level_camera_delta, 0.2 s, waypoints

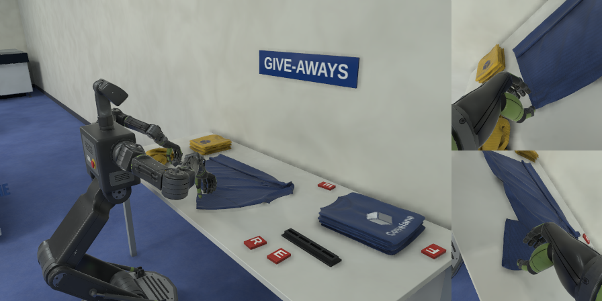R -131 761 1549, -1 100 -4, 39 4 92, 40, tips 15 19 125, 21 74 126, 4 75 125, -13 75 121, -28 77 109. L -321 770 1991, 1 100 -1, -81 0 -59, 31, tips 15 -25 124, 21 -70 126, 4 -73 125, -13 -72 122, -28 -73 110. Base. Camera 828, -1 34 94, 100 3 0

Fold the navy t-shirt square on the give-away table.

R489545499505500498499t500500500i500501500m500500500r500500500l500500500 L501536498501500497501t500502501i500499499m500502500r500499500l500500500 B500500500
